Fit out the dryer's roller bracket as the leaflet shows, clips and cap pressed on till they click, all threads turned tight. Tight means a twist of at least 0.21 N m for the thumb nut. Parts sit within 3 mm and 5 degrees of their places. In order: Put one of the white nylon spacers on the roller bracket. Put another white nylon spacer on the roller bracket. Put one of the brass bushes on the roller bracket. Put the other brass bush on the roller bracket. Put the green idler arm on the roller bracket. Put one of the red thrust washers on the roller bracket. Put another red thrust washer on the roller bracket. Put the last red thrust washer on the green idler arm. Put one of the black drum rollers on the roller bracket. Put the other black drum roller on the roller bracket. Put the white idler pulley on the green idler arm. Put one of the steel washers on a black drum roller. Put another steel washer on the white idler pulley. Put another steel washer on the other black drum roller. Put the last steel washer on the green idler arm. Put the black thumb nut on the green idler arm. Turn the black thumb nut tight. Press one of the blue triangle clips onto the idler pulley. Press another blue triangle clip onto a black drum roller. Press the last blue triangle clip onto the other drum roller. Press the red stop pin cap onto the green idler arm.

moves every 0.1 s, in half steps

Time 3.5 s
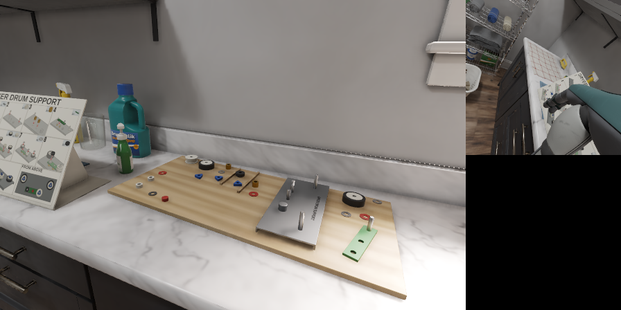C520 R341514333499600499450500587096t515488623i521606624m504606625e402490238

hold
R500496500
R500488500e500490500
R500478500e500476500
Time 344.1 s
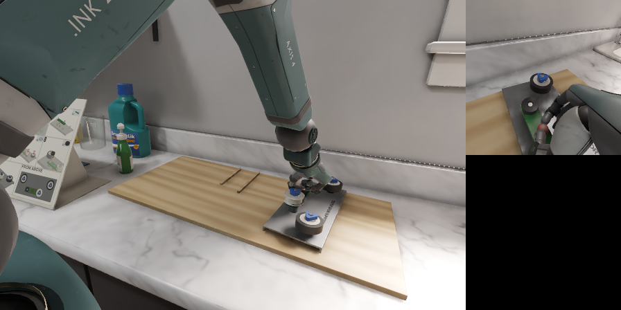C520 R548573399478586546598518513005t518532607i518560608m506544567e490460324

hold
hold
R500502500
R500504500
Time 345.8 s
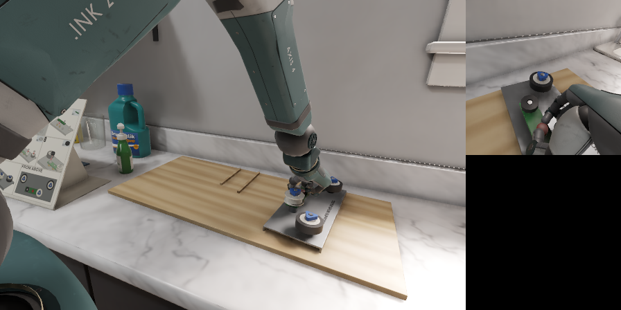C520 R548575399479586547598517513005t521532606i519559607m506545563e491461325

Rt499521489i503481490
R498526501t499521488i504481489
hold
hold
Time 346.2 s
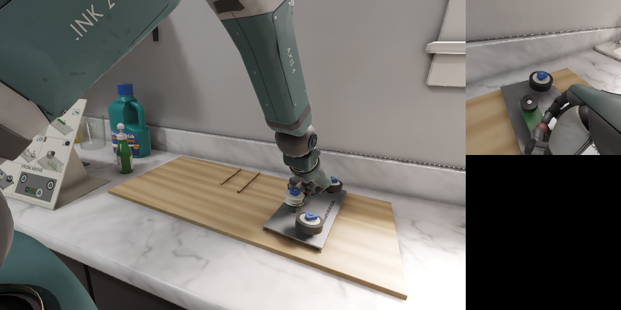C520 R548575399479586547598517513005t523531606i519558606m506545563e491462325

R498518501
R498512501
R497506502
R497502502
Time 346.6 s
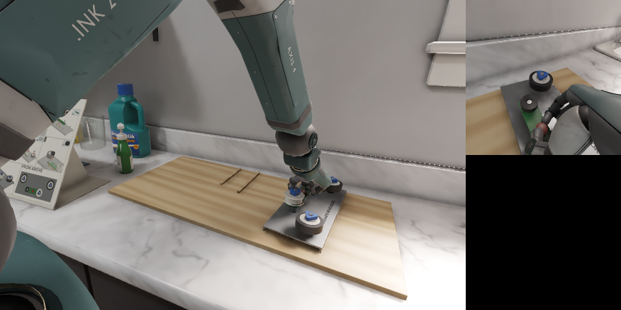C520 R548575399479586546598517513005t522532607i518559606m506545563e491461325

R498502501
R498502501
hold
hold
Rt498518489i503484491m500500499
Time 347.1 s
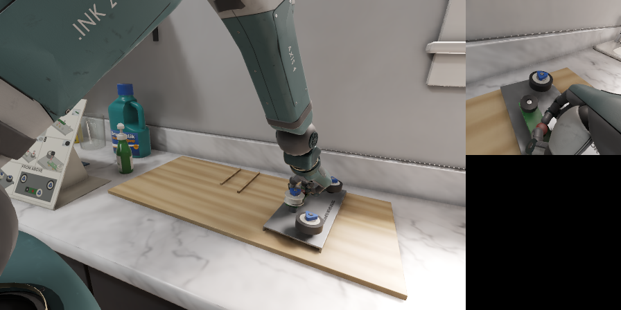C520 R548575399479586546598518513004t522532607i518559607m506545563e491461325

Rt497514492i502487494
R497498502t497509495i502491497
R498494501t497507496i501493497
R498490501t498505497i501494498
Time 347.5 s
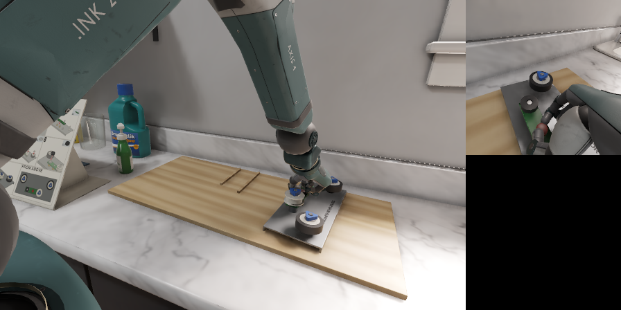C520 R548575399478586546598518513005t521532607i518559608m506545562e491461325

R498486501500500500500t499504497i501495497
R498484501t500503498i501495498m500500501
R498482501i501496498m500500502
R500488500t499501499m500499503
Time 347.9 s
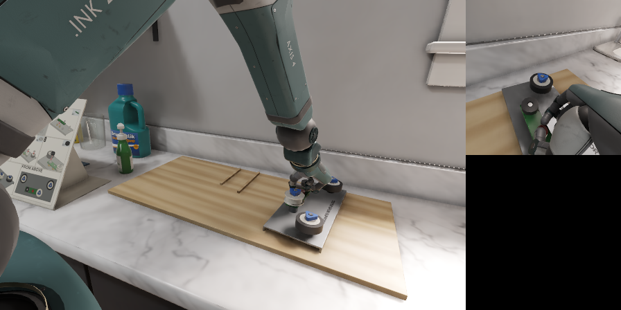C520 R548572400478586546598518513002t519535606i518558608m506545563e490460324

Rm500499503
Rt499500500i500499500m500499503
Rt499503501i500497501m500500509
Rt499504501i500497501
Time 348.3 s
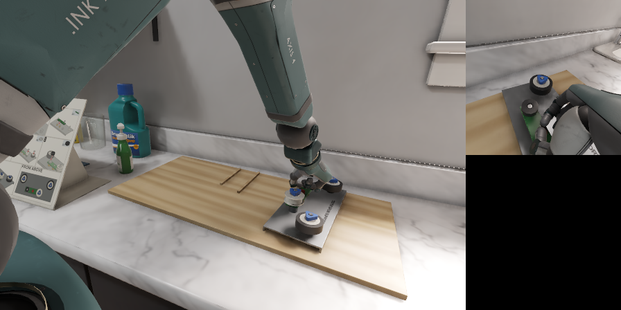C520 R548572399478586546598518513000t518535606i519555607m506543568e490459324

Ri500496501m500500506
Rt500494500i499509500
Rt500490501i498513500
hold
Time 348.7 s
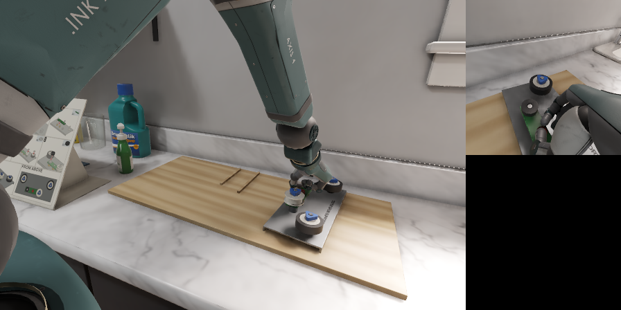C520 R548572399478586546598518513001t517535606i518558608m506543574e490459324

Rt500496500
Ri500501500
hold
R500498500t499494500i499505500
R500490500t498485504i498517505
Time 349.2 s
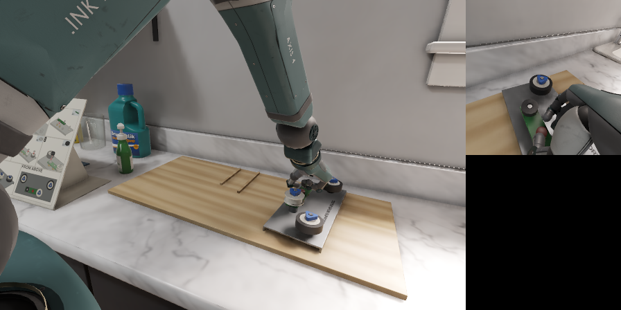C520 R548571399478586546598518513016t517525607i517569609m506543574e490459324

R500478500t498482513i497524516
R499458498t499475516i499532514
R499440496t500473511
R499420493499498498500t502480503
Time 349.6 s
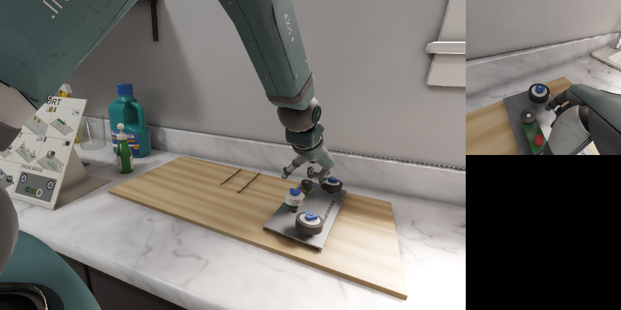C520 R548561399479586546598517513065t516494624i515604624m506543574e486455320

R498404491496496498500t500490499i501503499
R499400486495494497500
R498404481493492495500i500501500
R499416476491488495500
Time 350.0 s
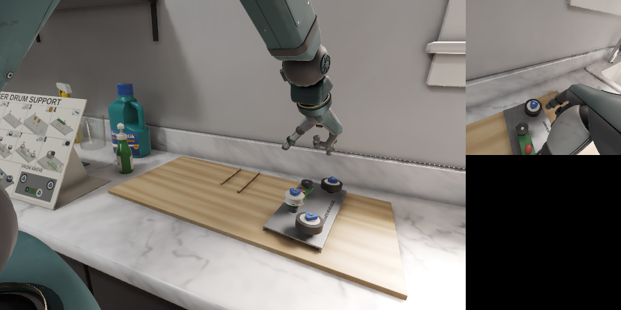C520 R548542396479588542597515516071t516488623i516606623m506543574e479447311

R499426470489486493500
R497440464487486493500
R496454460487484493500
R498468458487484493500
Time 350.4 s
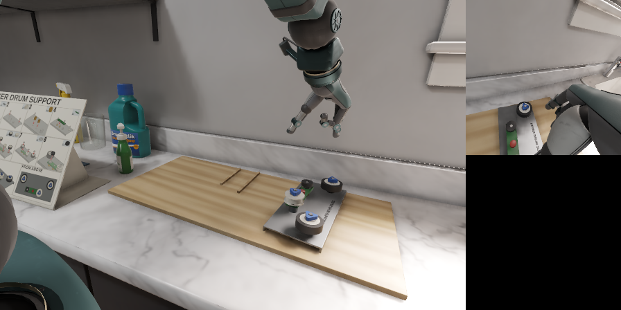C520 R547528387480593530596511527071t515488623i515605624m506543574e473443304

R499478457485482491500
R500488454485482491500
R497496454485482491500
R498498456485482491500
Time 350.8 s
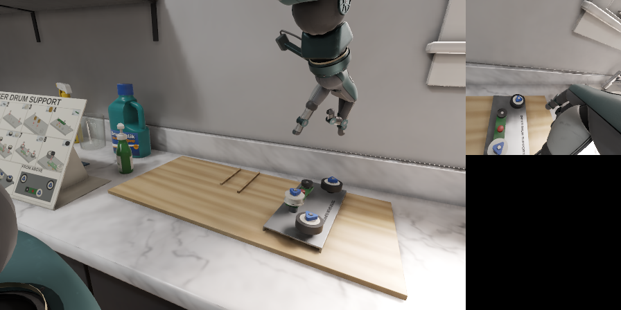C520 R547526376484597518592508539071t515488623i515605624m506543574e469441299

R500500454484482492500
R499500453485482494500
R497500454485482494500
R498498456487484493500
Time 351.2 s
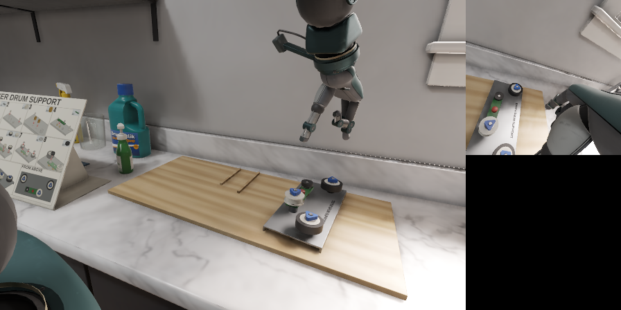C520 R547526366488599505586508550071t515488623i515605624m506543574e466439295

R498500458488484494500
R500502464489486496500
R499506470490488497500
R500518477493492498500
